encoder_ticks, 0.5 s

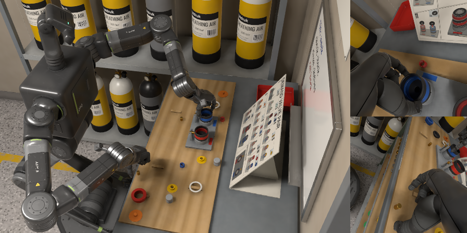R joints 72 66 -81 130 88 -52 -18, 327 -150 884, 0 0 -100, 21 98 0, 47, tips 15 4 124, 15 89 125, 6 44 74, -10 41 66, -22 39 59. L joints 104 28 -113 95 64 -88 119, 547 180 905, 0 0 -100, -66 -76 0, 35, tips 15 -11 124, 15 -78 125, 7 -45 63, -10 -42 56, -22 -42 51. Torso joints 269. Base. Camera 735 -979 2049, -19 68 -70, 97 23 -5
2870,2803,1131,3531,3050,1451,1840,47,15,4,124,15,89,125,6,44,74,-10,41,66,-22,39,59,3230,2365,762,3128,2780,1044,3403,35,15,-11,124,15,-78,125,7,-45,63,-10,-42,56,-22,-42,51,269,0,0,2048

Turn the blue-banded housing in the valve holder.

2870,2802,1131,3531,3050,1451,1839,47,15,5,124,15,89,125,6,43,75,-10,40,65,-21,39,59,3229,2365,761,3127,2779,1045,3402,41,15,-7,124,15,-82,125,7,-45,63,-11,-42,56,-21,-41,52,269,0,0,2048
